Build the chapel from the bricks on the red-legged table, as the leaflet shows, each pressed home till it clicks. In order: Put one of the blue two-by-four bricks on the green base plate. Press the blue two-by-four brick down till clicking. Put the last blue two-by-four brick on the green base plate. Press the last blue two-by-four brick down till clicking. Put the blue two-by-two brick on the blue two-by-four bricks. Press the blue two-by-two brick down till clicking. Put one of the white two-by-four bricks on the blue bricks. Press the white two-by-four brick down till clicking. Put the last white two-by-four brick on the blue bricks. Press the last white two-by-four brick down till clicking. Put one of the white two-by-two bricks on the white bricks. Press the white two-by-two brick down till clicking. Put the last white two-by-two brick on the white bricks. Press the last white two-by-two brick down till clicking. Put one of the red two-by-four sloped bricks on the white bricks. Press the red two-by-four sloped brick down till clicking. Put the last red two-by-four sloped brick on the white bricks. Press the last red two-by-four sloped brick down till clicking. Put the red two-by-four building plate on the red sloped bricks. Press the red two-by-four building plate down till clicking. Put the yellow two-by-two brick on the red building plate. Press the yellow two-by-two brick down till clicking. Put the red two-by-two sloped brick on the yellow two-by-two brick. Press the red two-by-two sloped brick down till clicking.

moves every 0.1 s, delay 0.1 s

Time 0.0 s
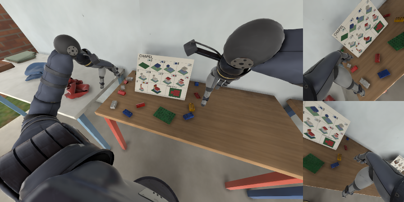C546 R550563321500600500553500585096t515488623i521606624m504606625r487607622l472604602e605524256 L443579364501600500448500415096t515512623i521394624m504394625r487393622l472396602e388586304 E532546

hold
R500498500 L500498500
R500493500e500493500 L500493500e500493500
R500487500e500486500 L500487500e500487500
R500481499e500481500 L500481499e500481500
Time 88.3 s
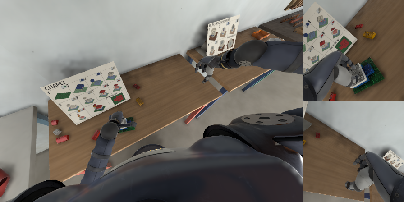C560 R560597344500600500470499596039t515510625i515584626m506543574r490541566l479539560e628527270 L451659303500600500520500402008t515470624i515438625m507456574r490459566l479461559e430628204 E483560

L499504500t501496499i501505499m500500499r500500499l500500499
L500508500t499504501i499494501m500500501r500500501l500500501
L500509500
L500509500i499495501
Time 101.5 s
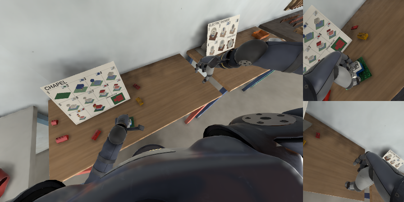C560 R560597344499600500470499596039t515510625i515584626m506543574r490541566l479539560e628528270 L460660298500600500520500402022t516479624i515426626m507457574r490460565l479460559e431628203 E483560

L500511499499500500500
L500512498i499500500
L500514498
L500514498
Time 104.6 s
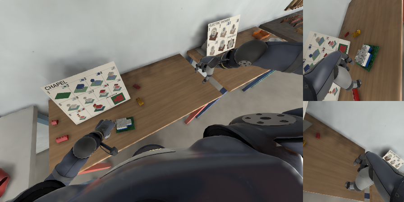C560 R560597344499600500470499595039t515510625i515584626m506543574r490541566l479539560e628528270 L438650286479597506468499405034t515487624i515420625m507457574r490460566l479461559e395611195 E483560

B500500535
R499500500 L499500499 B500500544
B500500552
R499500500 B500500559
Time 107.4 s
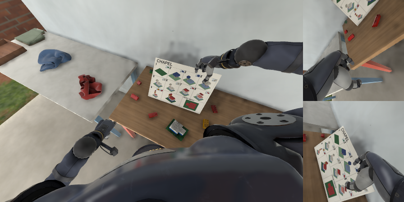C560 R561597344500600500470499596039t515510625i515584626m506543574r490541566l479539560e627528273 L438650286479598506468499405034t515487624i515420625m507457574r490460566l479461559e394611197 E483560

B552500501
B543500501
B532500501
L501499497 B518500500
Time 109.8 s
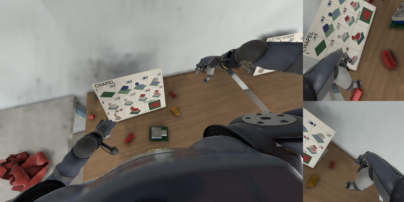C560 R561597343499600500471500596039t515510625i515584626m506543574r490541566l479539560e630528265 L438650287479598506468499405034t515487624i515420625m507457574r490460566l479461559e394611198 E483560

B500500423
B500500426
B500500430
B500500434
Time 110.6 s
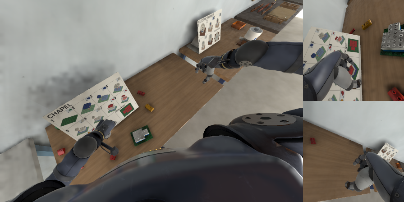C560 R561597343499600500471499596039t515510625i515584626m506543574r490541566l479539560e629528267 L438650287479597506468499405034t515487624i515420625m507457574r490460566l479461559e394611197 E483560

B500500465
R499500501 B500500472
B500500480
R499500500500499500500 B500500489
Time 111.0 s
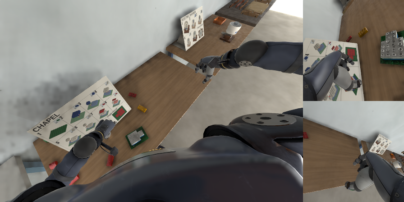C560 R561597343499600500471500596039t515510625i515584626m506543574r490541566l479539560e628528269 L438650286479598506468499405034t515487624i515420625m507457574r490460566l479461559e395611194 E483560

L499500499
hold
hold
hold
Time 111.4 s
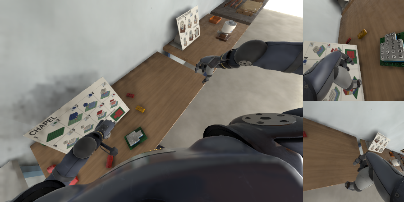C560 R561597344499600500470499595039t515510625i515584626m506543574r490541566l479539560e628528270 L438650286479598506468499405034t515487624i515420625m507457574r490460566l479461559e395611194 E483560

hold
L493490504500503500500
L485480509501506499500
L478469513501507500500
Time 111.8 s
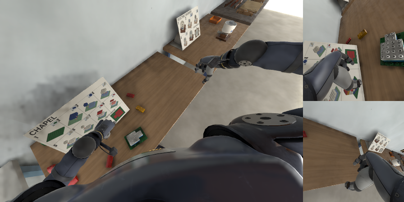C560 R560597344499600500470499596039t515510625i515584626m506543574r490541566l479539560e628528270 L437648287479597507467499406034t515487624i515420625m507457574r490460566l479461559e393610195 E483560

L475461515500508501500
L475457515500509501500
L475456515501509502500
L475455514501509502500
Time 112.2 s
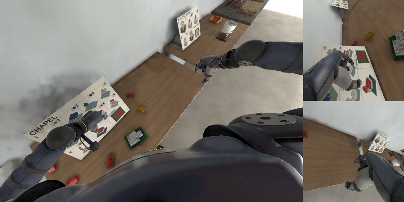C560 R561597344500600500470500596039t515510625i515584626m506543574r490541566l479539560e628528270 L427632293479597510455500410034t515487624i515419625m507457574r490460566l479461559e379598203 E483560

L474456514501509502500
L473458514502509502500
L470460514502509503500
L466463514502510503500
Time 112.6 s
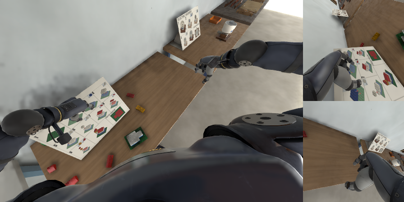C560 R561597344499600500470500596039t515510625i515584626m506543574r490541566l479539560e628528270 L415613300477596516443500417034t515487624i515420625m507457574r490460566l479461559e368582208 E483560

L463466514502511503500e490473496
L459473513503512503500e494478494
L454480512503512503500e497485495
L450491511503512503500
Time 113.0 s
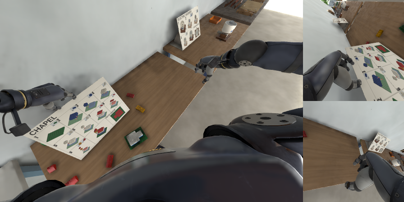C560 R561597344499600500470500596039t515510625i515584626m506543574r490541566l479539560e628528270 L398598306476594523431500428034t515487624i515419625m507457574r490460566l479461559e363570208 E483560

L449501510503513503500
L450512508504514503500
L453521506504515503500
L460532503504515503500
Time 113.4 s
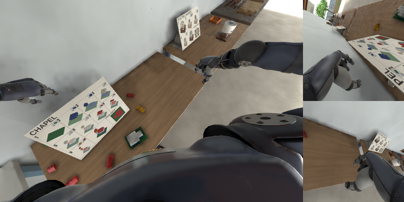C560 R561597344499600500470500596039t515510625i515584626m506543574r490541566l479539560e628528270 L376598311478592533418501443034t515487624i515419625m507457574r490460566l479461559e363570207 E483560

L468541501503515503500
L478548499502514502500
L487551498503512502500
L492553498503511502500
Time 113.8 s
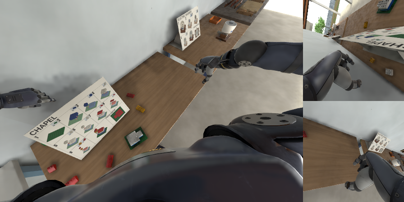C560 R561597344499600500470500596039t515510625i515584626m506543574r490541566l479539560e628528270 L362615312484589542407501463034t515487624i515419625m507457574r490460566l479461559e366580211 E483560

L495549498503511502500
L498530498503507501500
L499510499
hold
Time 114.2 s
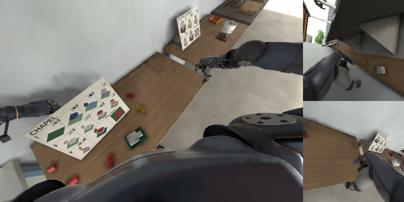C560 R561597344499600500470500596039t515510625i515584626m506543574r490541566l479539560e628528270 L360634311489587548403501476034t515487624i515419625m507457574r490460566l479461559e371589213 E483560

hold
hold
hold
L500511501502502501500
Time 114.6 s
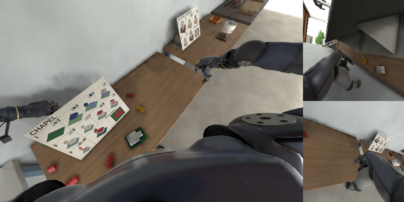C560 R561597344499600500470500596039t515510625i515584626m506543574r490541566l479539560e628528270 L360634311489587548403500477034t515487624i515419625m507457574r490460566l479461559e371589213 E483560

L500523502506504502500
L500533503509506502500
L499539503511507502500
L499542504512508502500
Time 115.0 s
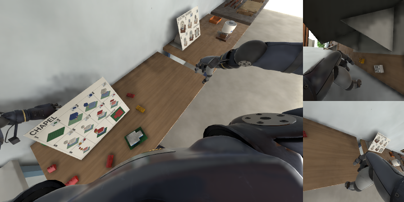C560 R561597344499600500470500596039t515510625i515584626m506543574r490541566l479539560e628528270 L360643312490582556402500482034t515487624i515419625m507457574r490460566l479461559e374594214 E483560

L499541504512508502500
L500532503509506501500
L501522502506504501500
L501511501
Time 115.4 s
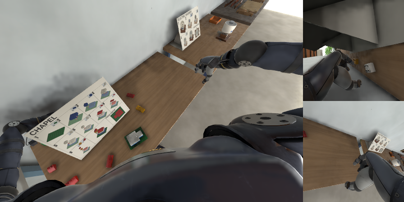C560 R561597344499600500470500596039t515510625i515584626m506543574r490541566l479539560e628528270 L360659314495572569400500493034t515487624i515419625m507457574r490460566l479461559e380604220 E483560

hold
hold
L499508499500501500500
L499517500
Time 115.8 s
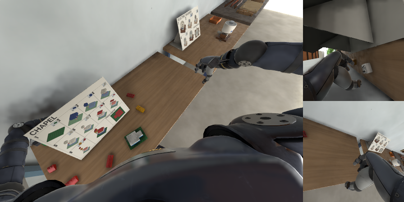C560 R561597344499600500470500596039t515510625i515584626m506543574r490541566l479539560e628528270 L360662315496570571400500495034t515487624i515419625m507457574r490460566l479461559e381605222 E483560

L500520500500501500500
L500518500
L500514500
L500508500
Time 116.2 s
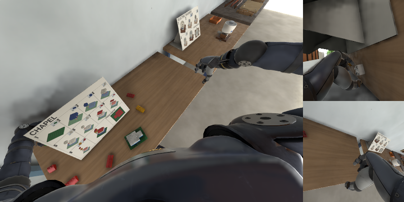C560 R561597344499600500470500596039t515510625i515584626m506543574r490541566l479539560e628528270 L360671314497570571400500496034t515487624i515419625m507457574r490460566l479461559e384607227 E483560

hold
hold
L500500500t500495500i500504500
Lt500488500i500512500
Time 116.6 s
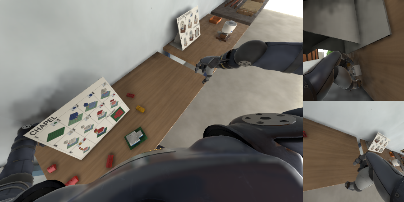C560 R561597344499600500470500596039t515510625i515584626m506543574r490541566l479539560e628528270 L360672315497570571400500496033t515486624i515420625m507457574r490460566l479461559e384607228 E483560

Lt500488500i500512500
Lt500489500i500511500
Lt500498500
Li501504499
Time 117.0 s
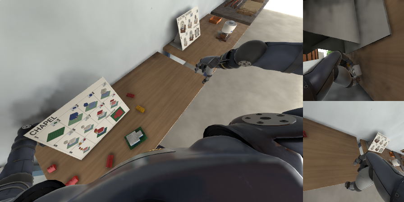C560 R561597344499600500470500596039t515510625i515584626m506543574r490541566l479539560e628528270 L360672315497570571400500496017t515476625i515431626m507457574r490460566l479461559e384607228 E483560

Lt500493498i501510497m500500498r500500498l500499498
Lt501484496i502515495m500500497r500500497l501500497
Lt501483496i502515496m500500497l501499497
Lt501482496i502516496m500500497r500500497l501499497
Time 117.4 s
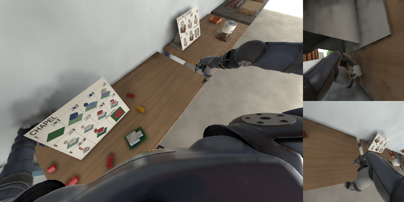C560 R561597344499600500470500596039t515510625i515584626m506543574r490541566l479539560e628528270 L360672315497570571400500496016t515476624i515433625m507456572r490460564l479461557e384607228 E483560

Lm500500497r500500497
Li502517495m500500497l500500498
Lt501484496m500500497r500500497l500500498
L500499500
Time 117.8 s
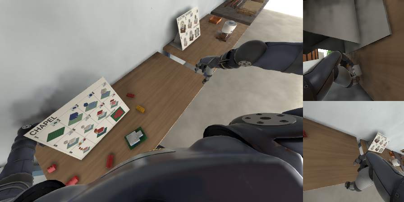C560 R561597344499600500470500596039t515510625i515584626m506543574r490541566l479539560e628528270 L360672315497570571400500496015t516475624i515433625m507456568r490460561l479460554e384607228 E483560

L500494500m500500497r500499497l500499498
L500487499
L501476498500498500500m500500497l500499498e492494480
L502465497500497500500m500499498r499499499
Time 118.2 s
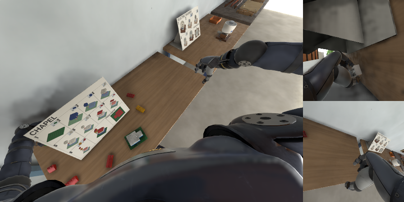C560 R561597344499600500470500596039t515510625i515584626m506543574r490541566l479539560e628528270 L360668314497570571400500496015t516475624i515433625m507456565r490459557l479459552e383606226 E483560

L503455496500496500500
L503449497501496500500
L502447499500496500500r500499499
L501446500500496499500e486478483
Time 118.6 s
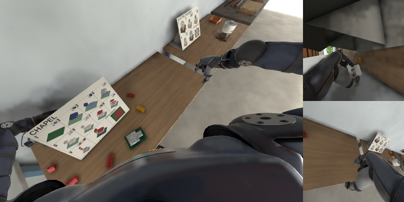C560 R561597344499600500470500596039t515510625i515584626m506543574r490541566l479539560e628528270 L361648313492570571401499490016t516475624i515433625m507455563r490458557l478459551e379601213 E483560

L500446501500497499500e485476486
L500446501500497500500
L501446502501497500500
L502446502500497499500
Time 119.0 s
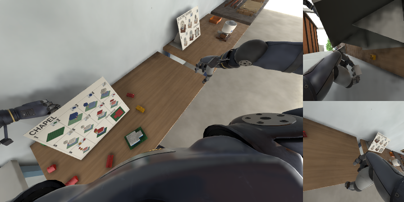C560 R561597344499600500470500596039t515510625i515584626m506543574r490541566l479539560e628528270 L361621313488570570401499483016t516475624i515433625m507455563r490458556l478459551e371588206 E483560

L507447502500496499500
L514449503500496500500e490476494
L527457504500496500500e492478493
L538466504501495500500e495483494
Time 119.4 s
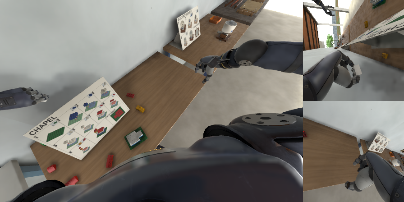C560 R561597344500600500470500596039t515510625i515584626m506543574r490541566l479539560e628528270 L368599315484571569403500477016t516475624i515433625m507455563r490458556l478459551e367578204 E483560

L547481504501495500500
L552493505500496500500
L553503504500497500500t500484496
L552510504501497499500
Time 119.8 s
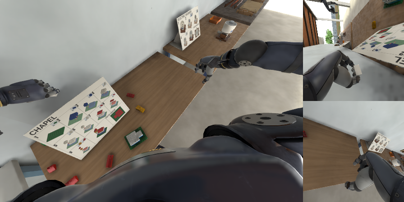C560 R561597344500600500470500596039t515510625i515584626m506543574r490541566l479539560e628528270 L389595317478570568404499471016t516475624i515433625m507455563r490458556l478459551e365574203 E483560

L551516504501497499500
L551519504501497500500
L551521504500497500500
L550522503500498499500e519545523
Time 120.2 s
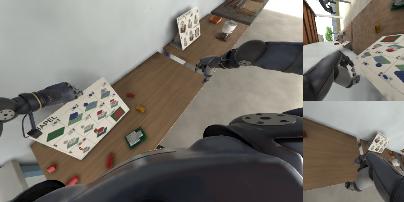C560 R561597344500600500470500596039t515510625i515584626m506543574r490541566l479539560e628528270 L412603318475570567406499466016t515475624i515433625m507455563r490458556l478459551e368584210 E483560

L549522503501498499500e527549522
L549522503501497500500
L548523503500497500500
L548525503500497500500
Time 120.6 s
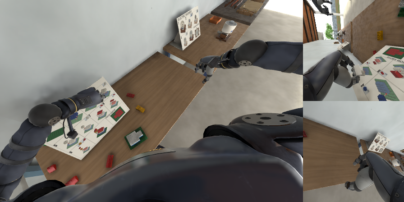C560 R561597344500600500470500596039t515510625i515584626m506543574r490541566l479539560e628528270 L433613320473570566407500462016t515475624i515433625m507455563r490458556l478459551e381605220 E483560

L548525504500497500500
L547526503500496500500
L546528503500496500500
L545530503501496500500e550528500
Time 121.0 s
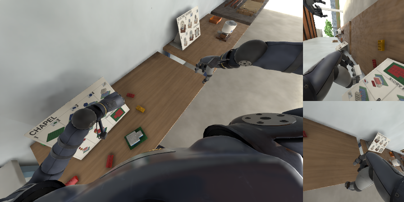C560 R561597344500600500470500596039t515510625i515584626m506543574r490541566l479539560e628528270 L454624321469570564410500457016t515475624i515433625m507455563r490458556l478459551e401620225 E483560

L544531503501496500500e549523496
L542532502500496500500e547518494
L541535503500496500500
L540537503500496500500
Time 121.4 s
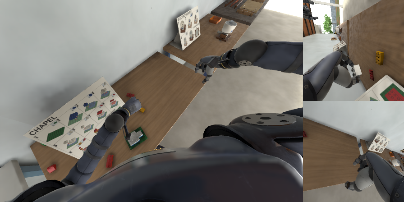C560 R561597344500600500470500596039t515510625i515584626m506543574r490541566l479539560e628528270 L470637322466570563412500452016t515475624i515433625m507455563r490458556l478459551e417627224 E483560

L539537503501496500500
L538538502501496500500
L537539502500496500500
L535538502500496500500
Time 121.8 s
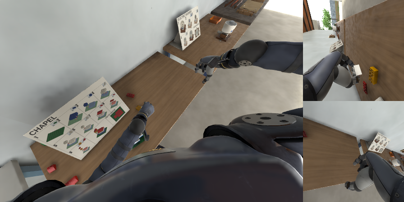C560 R561597344500600500470500596039t515510625i515584626m506543574r490541566l479539560e628528270 L488653324461570561416500446016t515475624i515433625m507455563r490458556l478459551e436631221 E483560

L527531502500497500500
L517523501500498500500e515499503
L507512501e503499504
L501504500e499500502
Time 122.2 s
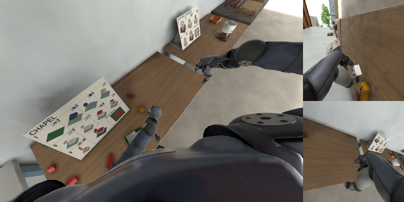C560 R560597344499600500470499596039t515510625i515584626m506543574r490541566l479539560e628528270 L498666324458569559418499443016t515475624i515433625m507455563r490458556l478459551e449631221 E483560

L500500500500500499500
hold
hold
hold
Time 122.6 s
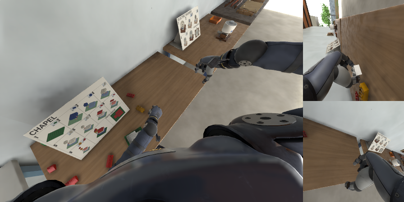C560 R561597344499600500470500596039t515510625i515584626m506543574r490541566l479539560e628528270 L498666324459570559418500443016t515475624i515433625m507455563r490458556l478459551e449631221 E483560

L499509501
L499516502e495500505
L499514501t499484496e492500507
L500509500t499488497i502513497e493500506
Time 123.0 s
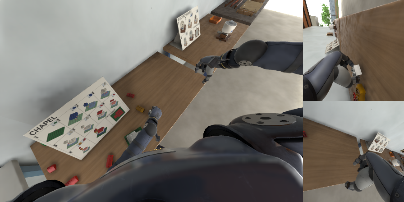C560 R561597344499600500470499596039t515510625i515584626m506543574r490541566l479539560e628528270 L498670325459570559418500443016t515475624i515433625m507455563r490458556l478459551e448631222 E483560

L500505500t500496499i501505499e496501503
Lt501501500i500499500e498501501
Lt501502500i500498500
Lt501503500i500497500
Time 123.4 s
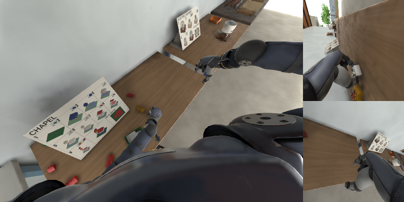C560 R561597344499600500470500596039t515510625i515584626m506543574r490541566l479539560e628528270 L498672325459570559418500443018t515477624i515431626m507455563r490458556l478459551e446631223 E483560

Lt500504500i500496500
Lt500509500i500491500m500501505r500500503l500500503
Lt500507500m500500506r500501504l500501503
Lm499500506r500500505l501502506
